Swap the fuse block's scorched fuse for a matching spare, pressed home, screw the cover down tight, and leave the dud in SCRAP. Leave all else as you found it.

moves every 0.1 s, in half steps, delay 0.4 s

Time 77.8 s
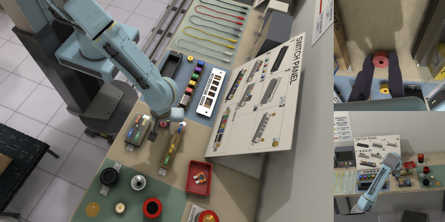C560 R503677335500600500400500503023e448576369

hold
hold
R500480500500498500500
R500460500500496500500
R498442501500492500500
R498432501500486500500
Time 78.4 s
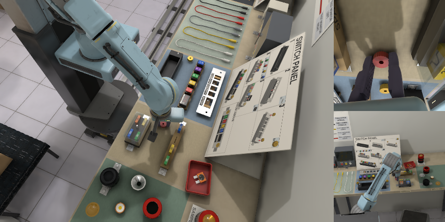C560 R503677335500600500400500503023e448576369

R489432497500482500500
R478444490501482502500
R463460483501482502500
R451476480500482500500
R444490478500484500500
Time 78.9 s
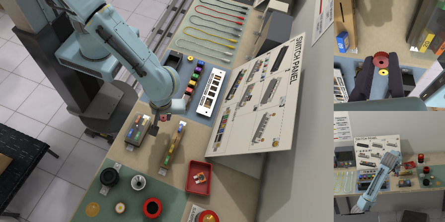C560 R503663335501600500400501494023e445571374

R446498478501486502500
R451504478501488502500
R454508481500488500500
R464512486500488500500
R475516489500490500500
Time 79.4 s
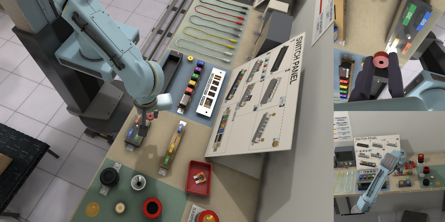C560 R491655330500600500402500478023e436567377

R487512494
hold
hold
hold
R503510501
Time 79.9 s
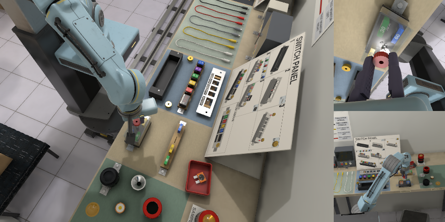C560 R481658326500600500405500468023e430567376

R503518503
R503518503
R501512502
R501510502
R500510500
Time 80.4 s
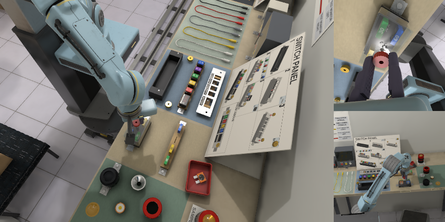C560 R481660326500600500405500468023e430568375

hold
hold
R501504502500524500500
R499502504500554500500
R501502508500580500500
